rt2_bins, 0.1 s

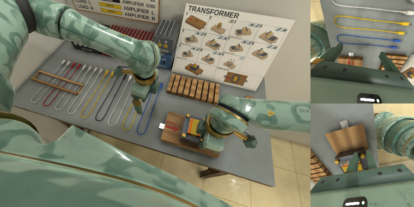R 328 -61 82, -1 1 -100, -99 -14 1, 24. L 382 185 106, 0 0 -100, 100 1 0, 110. Base. Head 25 60. Camera 128 29 576, 46 22 -86, 43 -90 0

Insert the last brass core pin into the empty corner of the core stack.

0 129 128 132 128 128 128 200 128 128 128 128 128 128 0 128 128 128 128 128
